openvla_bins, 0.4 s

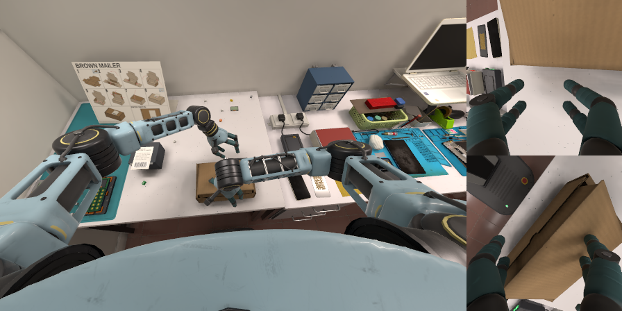R -29 130 600, -8 37 93, -72 -66 20, 112, tips 18 -65 131, 19 65 132, -19 64 131, -19 -63 132. L -16 -23 695, 48 52 71, -88 31 37, 56, tips 19 35 131, 19 -37 131, -19 -36 131, -19 37 131. Base. Camera 1486, 0 -49 -87

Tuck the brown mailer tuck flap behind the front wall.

129 133 134 99 156 132 255 128 128 128 128 128 128 128 128 128 128 128 128 76 133 107 146 111 76 58 128 121 128 128 138 128 128 134 128 128 118 128 128 128 128
